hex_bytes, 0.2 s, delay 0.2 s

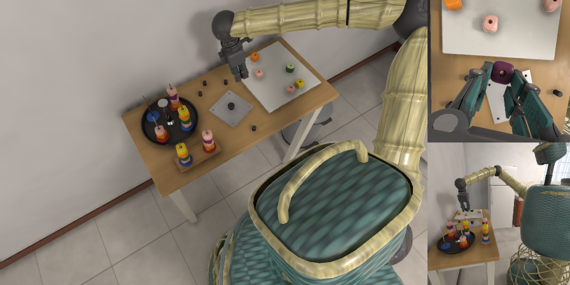R 52 778 675, 21 98 7, 33 0 -95, 30. Base. Camera 905, -5 90 44, 100 6 0

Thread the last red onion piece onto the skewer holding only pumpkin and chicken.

61B8906CE800800800BF4800800800
